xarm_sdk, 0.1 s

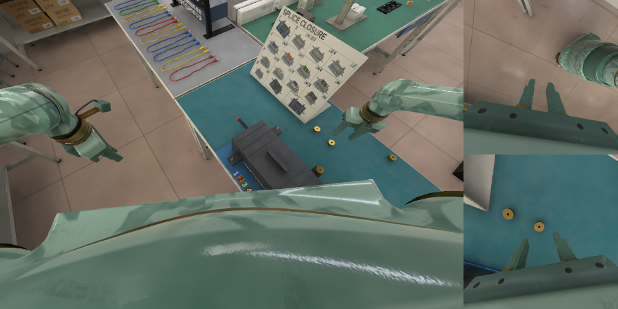R 372 -479 90, 1 1 -100, -43 -91 -1, 50. L 331 329 184, 1 -1 -100, -77 -64 0, 24. Base. Camera 104 -6 615, 40 -4 -92, -10 -99 0
right.set_servo_cartesian([372.4, -478.8, 89.5, -179.6, -0.2, -25.2])
right.set_gripper_position(383)
left.set_servo_cartesian([330.9, 329.3, 183.7, 180.0, -0.6, -49.9])
left.set_gripper_position(186)
base.move(0.0, 0.0, 0.0)

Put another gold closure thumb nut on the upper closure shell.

right.set_servo_cartesian([373.3, -477.7, 68.8, -179.4, -0.7, -26.5])
left.set_servo_cartesian([330.8, 329.3, 183.7, 180.0, -0.6, -49.9])
base.move(0.0, -0.1, 0.0)
